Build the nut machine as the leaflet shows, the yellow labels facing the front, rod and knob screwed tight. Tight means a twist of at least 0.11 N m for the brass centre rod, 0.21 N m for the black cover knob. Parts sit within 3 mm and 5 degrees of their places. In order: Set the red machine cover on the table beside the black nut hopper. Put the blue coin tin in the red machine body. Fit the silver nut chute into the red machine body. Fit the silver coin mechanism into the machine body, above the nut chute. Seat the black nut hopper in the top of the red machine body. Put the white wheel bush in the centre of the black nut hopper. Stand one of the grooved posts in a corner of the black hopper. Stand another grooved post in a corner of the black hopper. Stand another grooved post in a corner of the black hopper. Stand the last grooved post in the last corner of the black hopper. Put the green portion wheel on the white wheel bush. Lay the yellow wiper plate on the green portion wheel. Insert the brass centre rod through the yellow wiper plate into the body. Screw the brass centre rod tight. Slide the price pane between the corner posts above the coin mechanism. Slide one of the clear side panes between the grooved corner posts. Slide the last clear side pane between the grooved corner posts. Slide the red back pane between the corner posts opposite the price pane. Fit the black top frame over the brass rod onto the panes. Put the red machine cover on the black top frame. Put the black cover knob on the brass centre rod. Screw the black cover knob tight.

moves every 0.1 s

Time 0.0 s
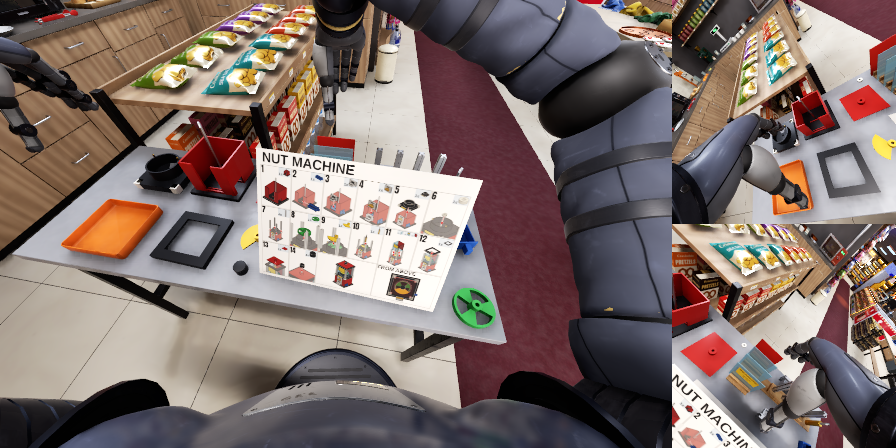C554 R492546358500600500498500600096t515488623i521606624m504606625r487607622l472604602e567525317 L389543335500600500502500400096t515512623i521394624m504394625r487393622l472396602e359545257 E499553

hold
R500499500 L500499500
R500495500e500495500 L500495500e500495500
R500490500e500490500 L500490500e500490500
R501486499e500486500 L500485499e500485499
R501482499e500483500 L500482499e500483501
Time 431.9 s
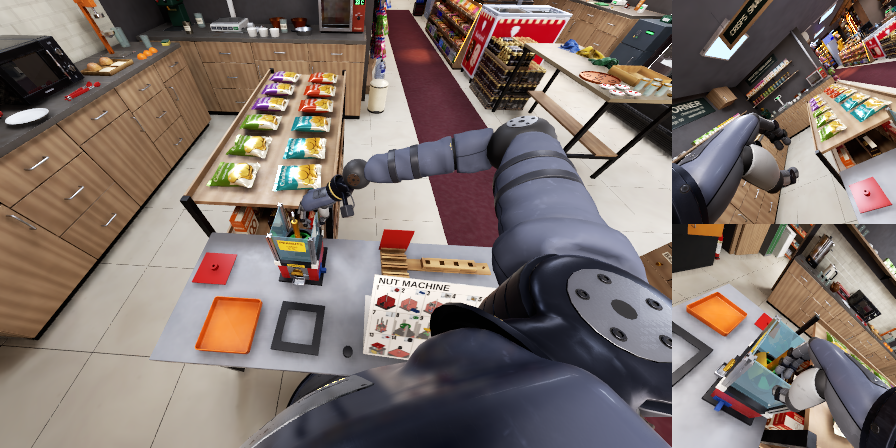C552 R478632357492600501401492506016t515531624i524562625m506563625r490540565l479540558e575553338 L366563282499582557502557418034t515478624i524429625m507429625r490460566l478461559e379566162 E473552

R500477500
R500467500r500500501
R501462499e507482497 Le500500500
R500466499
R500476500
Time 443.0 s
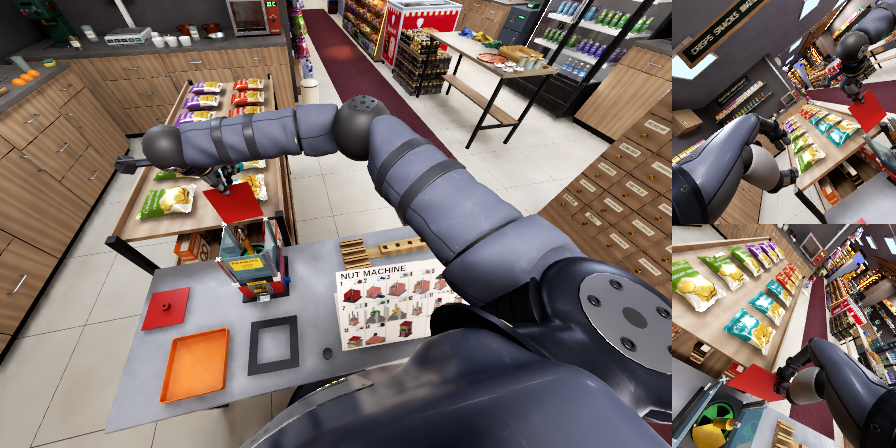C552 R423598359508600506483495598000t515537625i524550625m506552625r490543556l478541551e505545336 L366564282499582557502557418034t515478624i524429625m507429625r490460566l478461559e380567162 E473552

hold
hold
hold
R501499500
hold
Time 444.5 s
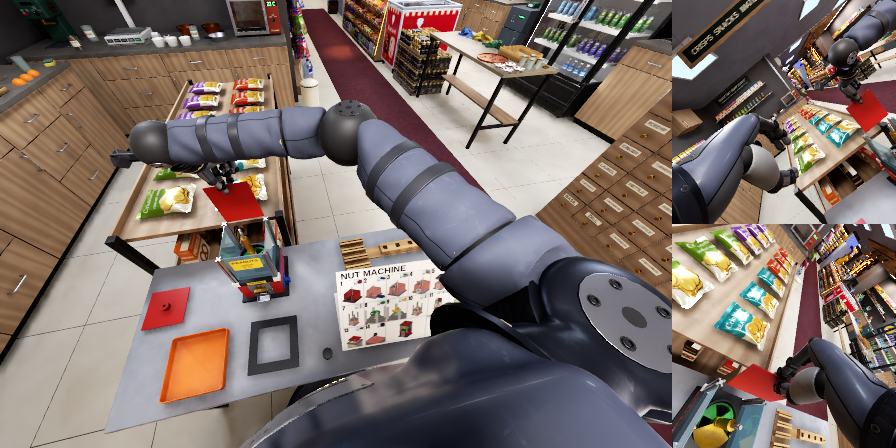C553 R423598360512599503494497600000t515537625i524550625m506552625r490543556l478541551e500545333 L366563282499582557502557418034t515478624i524429625m507429625r490460566l478461559e379567162 E473552

hold
hold
R499499499
hold
R500500499
hold
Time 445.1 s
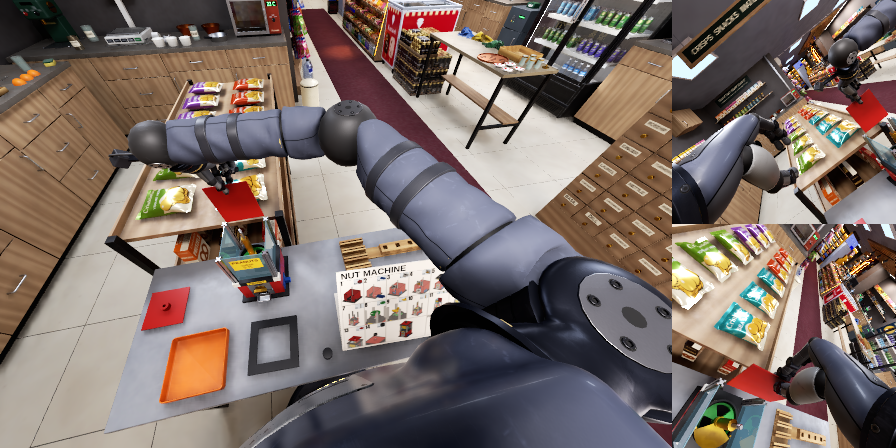C552 R422598360512599503494497600000t515537625i524550625m506552625r490543556l478541551e500545332 L366563282499582557502557418034t515478624i524429625m507429625r490460566l478461559e379567162 E473552

hold
Rt502512496i500499500m499495497
hold
R501499501
R501501501
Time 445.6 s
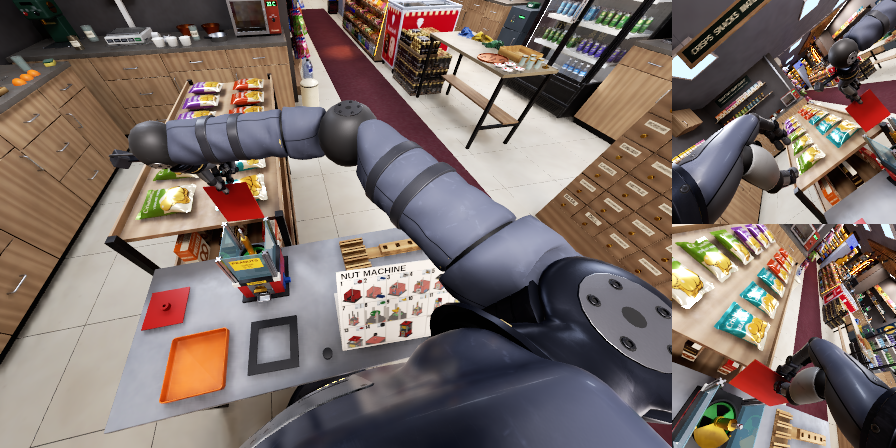C552 R423598360512599503494497600000t515538625i524552626m506552625r490543556l478541551e500545333 L366563282499582557502557418034t515478624i524429625m507429625r490460566l478461559e379567162 E473552

R501504502
R501506502
R500506502
R498505502
R496503501
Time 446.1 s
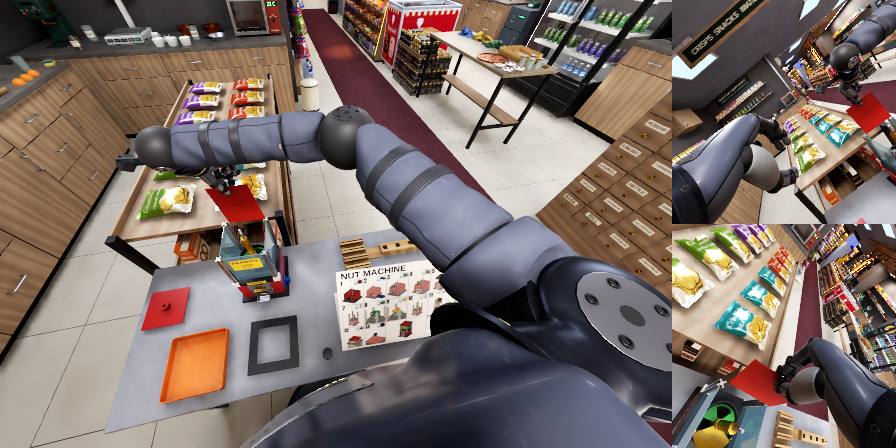C553 R422601361512599503494497600000t515538625i524552626m506552625r490543556l478541551e499547332 L366563282499582557502557418034t515478624i524429625m507429625r490460566l478461559e379567162 E473552

R496501499501500499500i499496498e496507497
R498500497e498508499
R500500496500500500500
R501499497
R502500497
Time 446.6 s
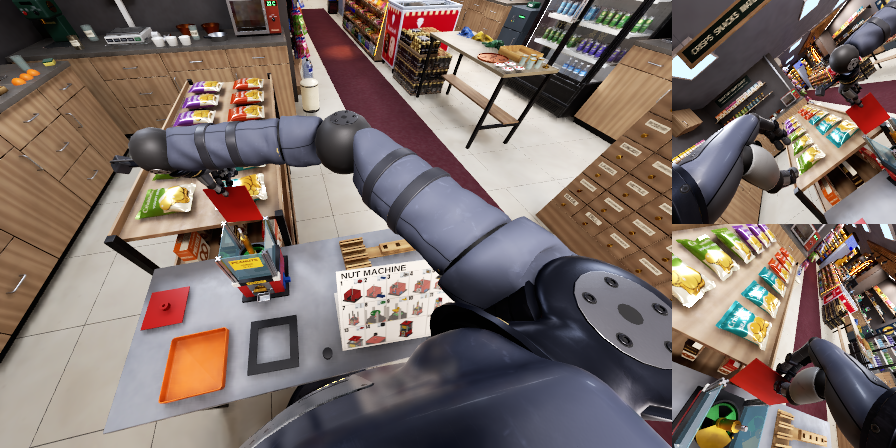C552 R421600359512599504494497600000t515539625i525552626m506552625r490543556l478541551e498548332 L366563282499582557502557418034t515478624i524429625m507429625r490460566l478461559e379567162 E473552

R502500496
R500500497
R498499500
R497500502
R497500503500499501500
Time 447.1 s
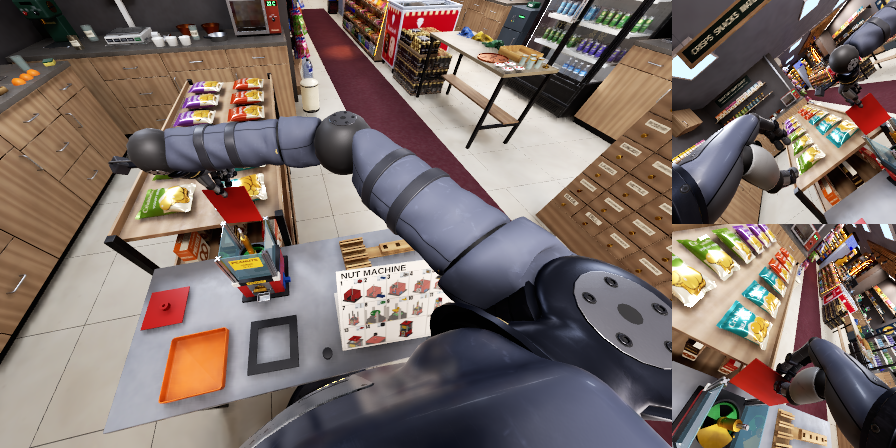C552 R421600359512599504494497600000t515539625i525552626m506552625r490543556l478541551e498548331 L366563282499582557502557418034t515478624i524429625m507429625r490460566l478461559e379567162 E473552

R500500503500498502500
R504501503499498504500
R506502502499498505500
R506502501499498505500
R505502501499499504500
